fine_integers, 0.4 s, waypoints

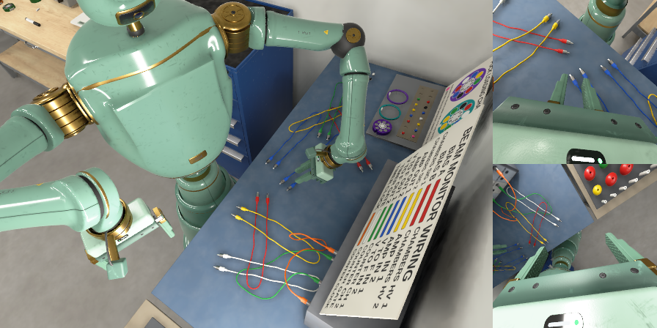R 419 -223 405, 0 0 -100, 0 -100 0, 110. L 327 250 94, -41 -52 -75, -79 62 1, 28. Base. Camera 749 -115 993, -52 23 -82, 55 83 -11
41915,-22340,40545,-31410,-1,20,11000,32738,24967,9436,10785,-22027,4030,2769,0,0,0

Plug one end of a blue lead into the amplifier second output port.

41913,-22340,40546,-31416,-1,9,11000,31083,26724,7272,15705,-19542,6110,2769,-3,1,0
